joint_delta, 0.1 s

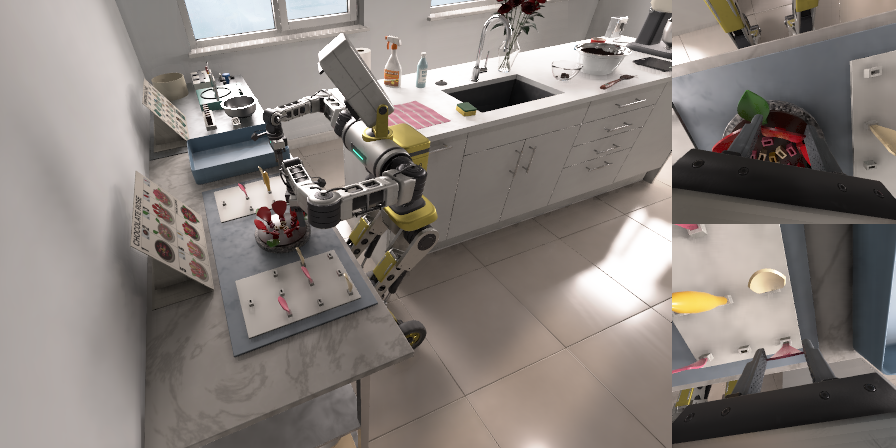R joints 112 98 -108 123 -90 95 -154, 301 -413 98, 1 0 -100, -1 -100 0, 50. L joints 97 14 -97 109 99 -84 -113, 327 -10 90, -6 1 -100, 45 89 -2, 58. Torso joints 321. Base. Camera 569 965 895, -27 -71 -65, -92 39 -5

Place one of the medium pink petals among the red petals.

R500500500500500500500496 L500500500500500500500515 B500500500
